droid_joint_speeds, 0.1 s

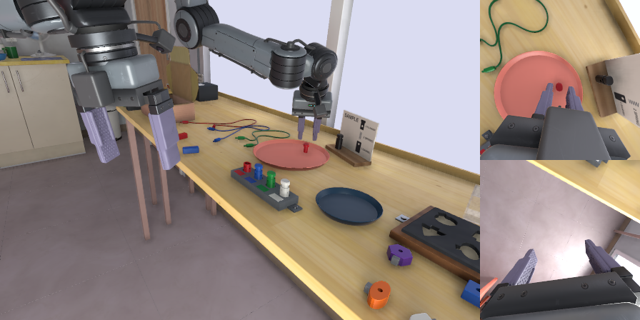R joints 4 -7 -38 95 15 -97 78, 386 39 164, 2 12 -99, 82 56 8, 94. L joints -9 11 17 85 63 -85 55, 240 535 62, -23 24 -94, 72 69 0, 28. Torso joints 621. Base. Camera 752 -43 312, -75 52 -41, 56 83 1

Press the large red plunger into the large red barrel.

[0.00, 0.00, 0.00, 0.00, 0.00, 0.00, 0.00, 0.00, 0.12, -0.20, 0.30, -0.19, -0.22, 0.29, -0.02, 0.70, 0.000, 0.000, 0.000, 0.00]
